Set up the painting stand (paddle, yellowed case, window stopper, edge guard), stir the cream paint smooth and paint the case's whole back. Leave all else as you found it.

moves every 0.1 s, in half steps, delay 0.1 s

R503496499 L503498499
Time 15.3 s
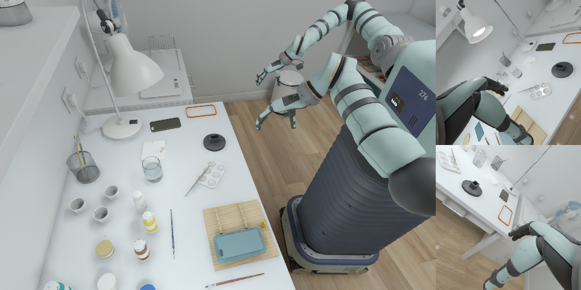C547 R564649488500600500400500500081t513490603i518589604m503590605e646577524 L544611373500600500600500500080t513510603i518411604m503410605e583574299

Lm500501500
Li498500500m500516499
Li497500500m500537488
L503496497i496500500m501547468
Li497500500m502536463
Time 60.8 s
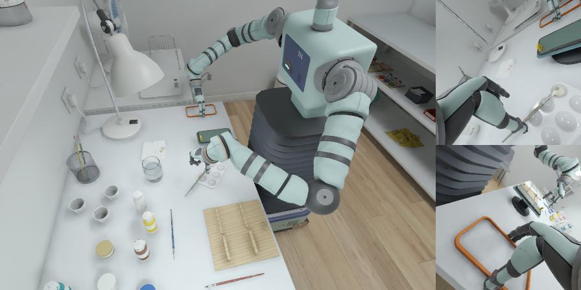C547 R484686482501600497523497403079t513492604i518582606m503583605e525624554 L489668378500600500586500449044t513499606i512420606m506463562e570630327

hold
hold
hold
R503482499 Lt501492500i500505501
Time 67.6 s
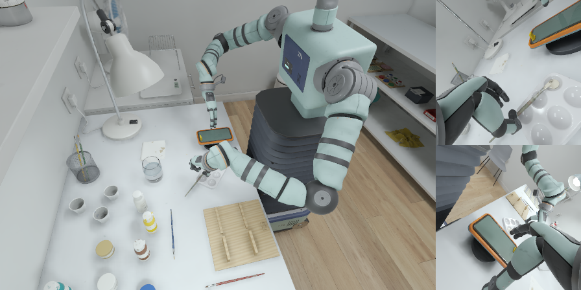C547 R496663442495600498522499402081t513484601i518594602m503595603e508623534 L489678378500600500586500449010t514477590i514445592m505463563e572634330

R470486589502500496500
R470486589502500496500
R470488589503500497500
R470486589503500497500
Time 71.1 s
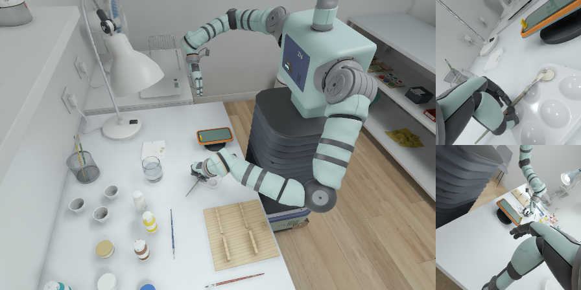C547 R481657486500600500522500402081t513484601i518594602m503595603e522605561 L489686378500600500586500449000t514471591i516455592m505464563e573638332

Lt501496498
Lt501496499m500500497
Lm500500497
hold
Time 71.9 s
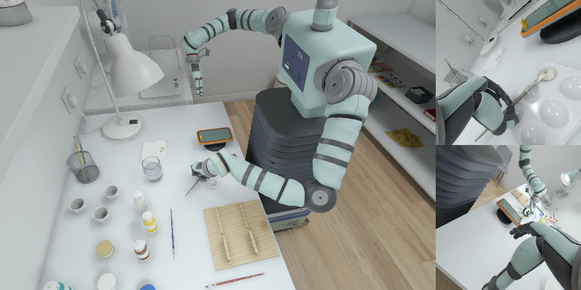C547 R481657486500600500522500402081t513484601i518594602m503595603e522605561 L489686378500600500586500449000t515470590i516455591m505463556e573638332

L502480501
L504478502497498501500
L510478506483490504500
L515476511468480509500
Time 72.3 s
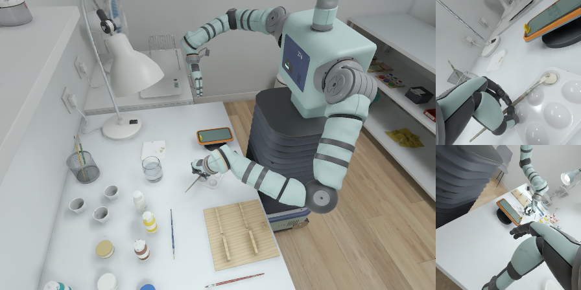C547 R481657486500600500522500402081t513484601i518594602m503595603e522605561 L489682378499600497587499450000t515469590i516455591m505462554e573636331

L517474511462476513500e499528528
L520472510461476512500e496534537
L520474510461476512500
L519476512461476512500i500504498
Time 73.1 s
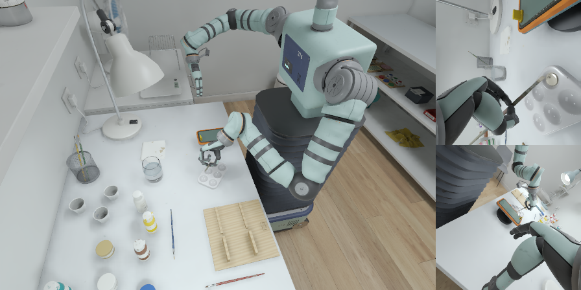C547 R481657486500600500522500402081t513484601i518594602m503595603e522605561 L496672381494581441599497486000t515469590i516455591m505462554e571650349

L510486506475486507500
L506494502
hold
hold
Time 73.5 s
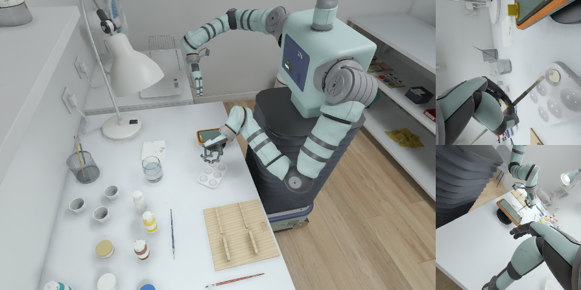C547 R481657486500600500522500402081t513484601i518594602m503595603e522605561 L498669382496571430600500495000t515469590i516455591m505462554e571654358

hold
hold
L504506502
L507514503
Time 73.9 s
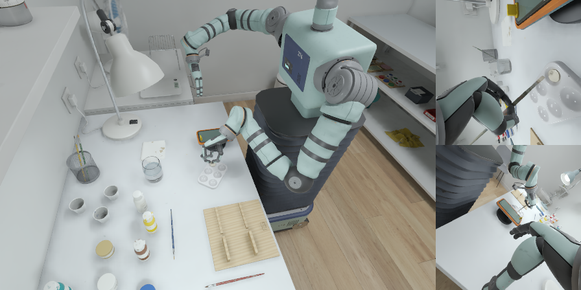C547 R481657486500600500522500402081t513484601i518594602m503595603e522605561 L498669382496571430600500495000t515469590i516455591m505462554e571654358

L507518503
L505518504
L498510499
L491500496
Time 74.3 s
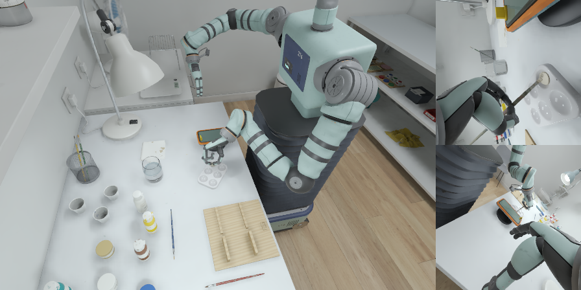C547 R481657486500600500522500402081t513484601i518594602m503595603e522605561 L499673383497571429600500495000t515469590i516455591m505462554e572655358

L496498490
L503498486e498492484
L513496488
L521496496
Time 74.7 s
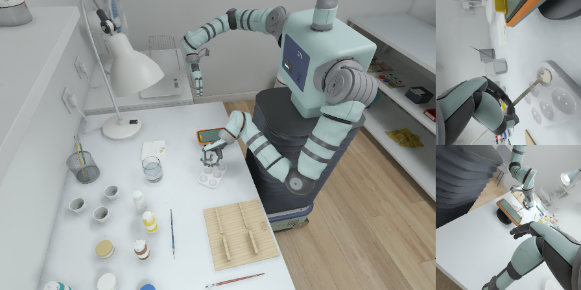C547 R481657486500600500522500402081t513484601i518594602m503595603e522605561 L498673381496571429600500495000t515469590i516455591m505462554e571654356

L517498505
L510498513
L499496513
L490498509
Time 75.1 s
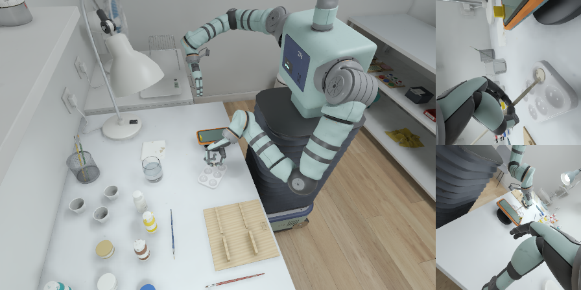C547 R481657486500600500522500402081t513484601i518594602m503595603e522605561 L501673382496571430600500495000t515469590i516455591m505462554e573654356

L485498500
L485496494
L495498487
L504498484
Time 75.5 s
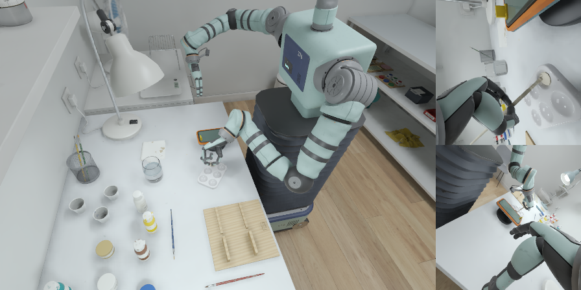C547 R481657486500600500522500402081t513484601i518594602m503595603e522605561 L498673382497571430600500495000t515469590i516455591m505462554e571654357

L515496489
L520498498
L517498505
L509496510
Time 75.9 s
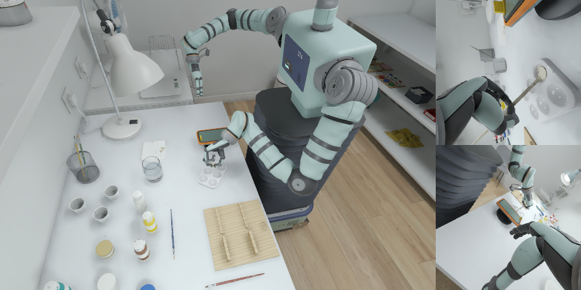C547 R481657486500600500522500402081t513484601i518594602m503595603e522605561 L501673381496571430600500495000t515470590i516455591m505462554e573654355

L497498512
L489498511
L487498501e480494501
L486498492e482490491
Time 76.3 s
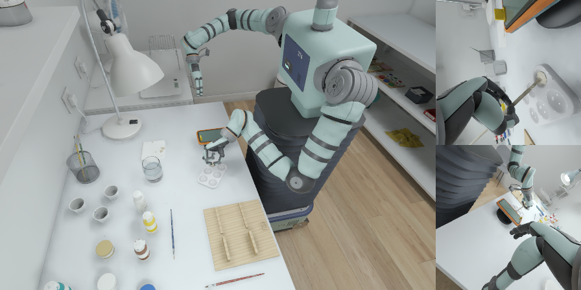C547 R481657486500600500522500402081t513484601i518594602m503595603e522605561 L499673383497571430600500495000t515470590i516455591m505462554e572655358

L495498487
L506496485
L515496489
L519498497
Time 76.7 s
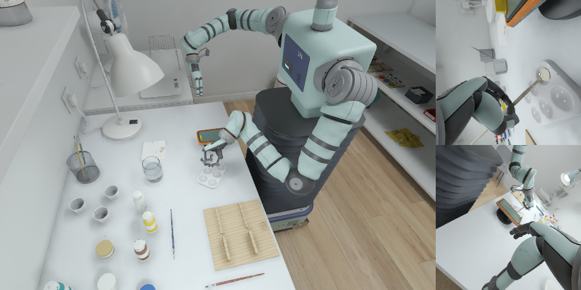C547 R481657486500600500522500402081t513484601i518594602m503595603e522605561 L499673381496571430600500495000t515469590i516455591m505462554e571654356

L516498504
L511498511
L499498513
L489498511
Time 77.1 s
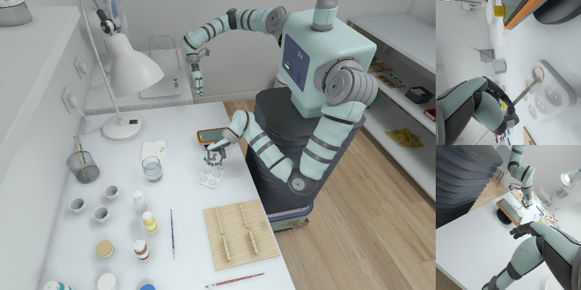C547 R481657486500600500522500402081t513484601i518594602m503595603e522605561 L501674382496571430600500495000t515470590i516455591m505462554e573655356

L485496500
L486496492
L495498487
L506498485
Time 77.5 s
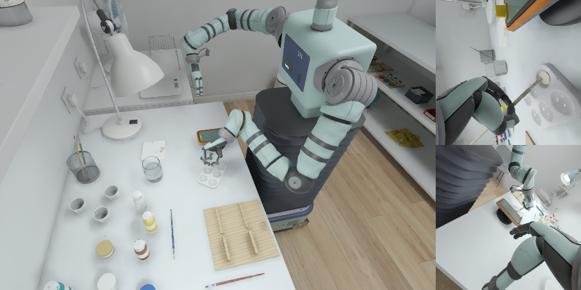C547 R481657486500600500522500402081t513484601i518594602m503595603e522605561 L498673382497571430600500495000t515470590i516455591m505462554e571654357

L515496489
L519496497
L516498504e504502500
L511498511e498502506
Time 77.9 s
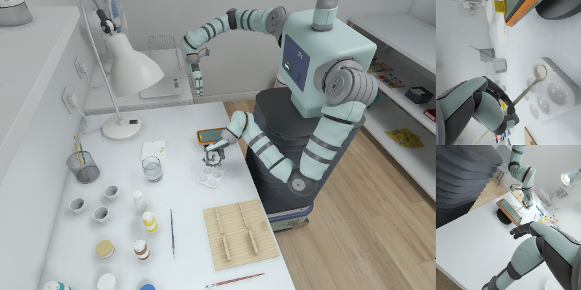C547 R481657486500600500522500402081t513484601i518594602m503595603e522605561 L500673381496571430600500495000t515470590i516455591m505462554e573654356

L499498513
L489498511
L484498502
L486496492
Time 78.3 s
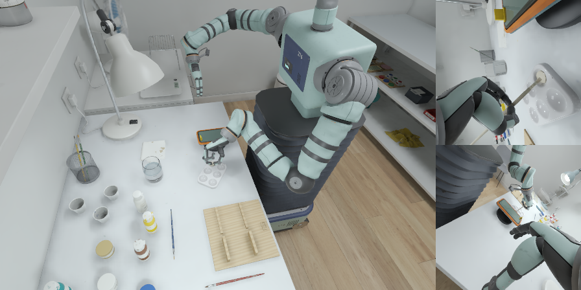C547 R481657486500600500522500402081t513484601i518594602m503595603e522605561 L499673383496571430600500495000t515470590i516455591m505462554e572655357

L495496487t499497499i501505497
L506498485
L515498489
L519498495
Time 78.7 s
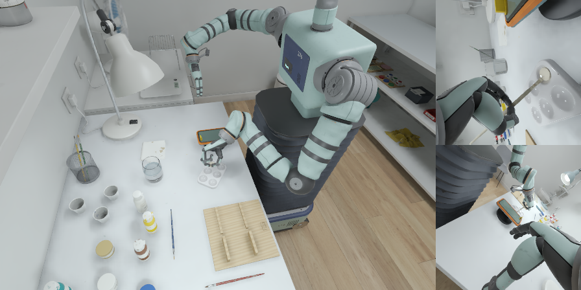C547 R481657486500600500522500402081t513484601i518594602m503595603e522605561 L499673381496571430600500495000t514470590i516455591m505462554e571654356

L517498505
L511498511
L499496513
L489498511
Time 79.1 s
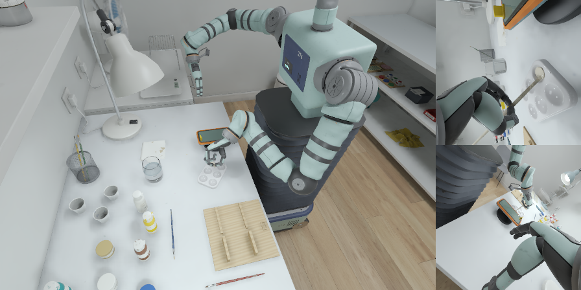C547 R481657486500600500522500402081t513484601i518594602m503595603e522605561 L501673382496571430600500495000t514470590i516455591m505462554e573655356

L484498502
L486496492
L495498487e491490485
L504498484
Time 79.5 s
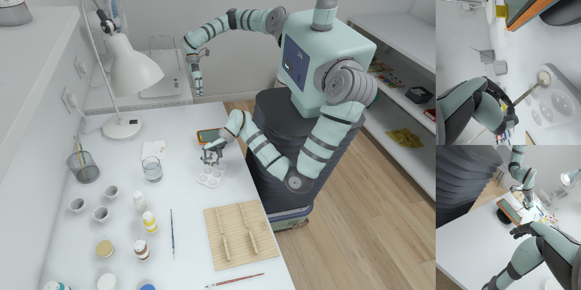C547 R481657486500600500522500402081t513484601i518594602m503595603e522605561 L498673382497571430600500495000t514470590i516455591m505462554e571654357

L515496489
L520496498
L517498505
L511498511
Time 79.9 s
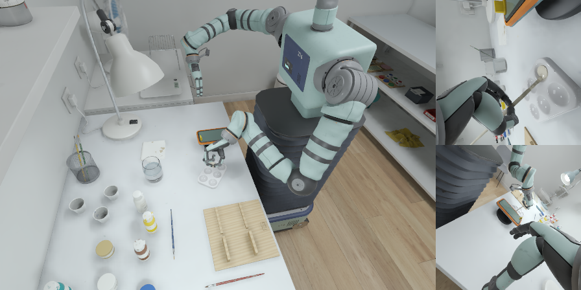C547 R481657486500600500522500402081t513484601i518594602m503595603e522605561 L501673381496571430600500495000t514470590i516455591m505462554e573654355

L499498513
L490498509
L485498500
L485496494
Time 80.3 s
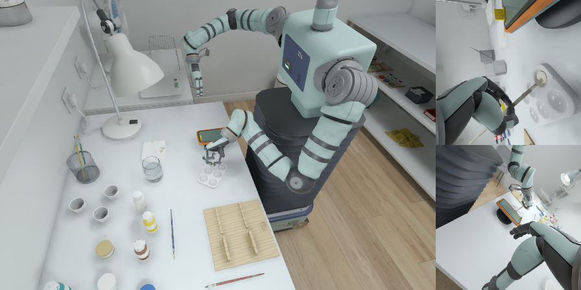C547 R481657486500600500522500402081t513484601i518594602m503595603e522605561 L499673383497571430600500495000t514470590i516455591m505462554e572655357

L495496487
L504498484
L513498488
L519498497
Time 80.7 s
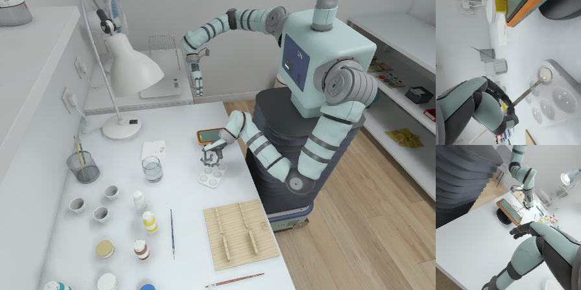C547 R481657486500600500522500402081t513484601i518594602m503595603e522605561 L498673381496571430600500495000t514470590i516455591m505462554e571654356

L517498505
L511496511
L499496513e488500508
L489498511
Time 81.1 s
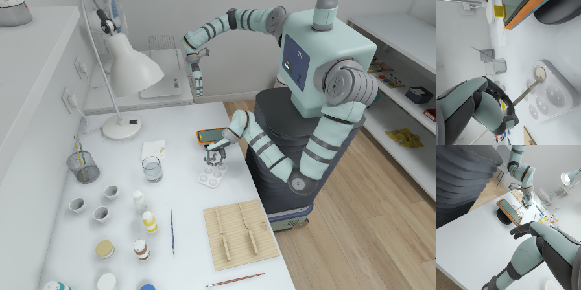C547 R481657486500600500522500402081t513484601i518594602m503595603e522605561 L501673382496571430600500495000t514470590i516455591m505462554e573655357

L485498500
L486498492
L495498487
L506498485
